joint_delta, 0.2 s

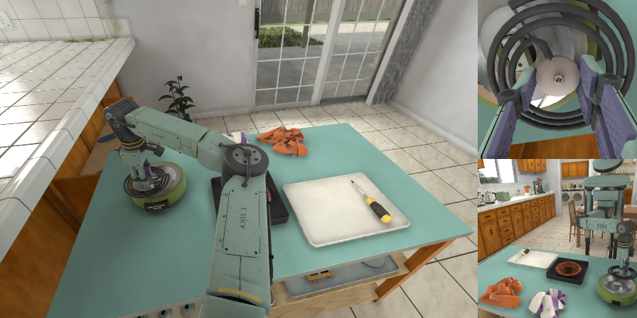R joints 33 90 -83 78 -92 94 158, 834 67 121, 4 4 -100, -92 40 -2, 42. Torso joints 608. Base. Head -22 40. Camera 235 -32 642, 71 -29 -64, -37 -93 0

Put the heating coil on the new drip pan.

R446510486355497513542491 B500500500
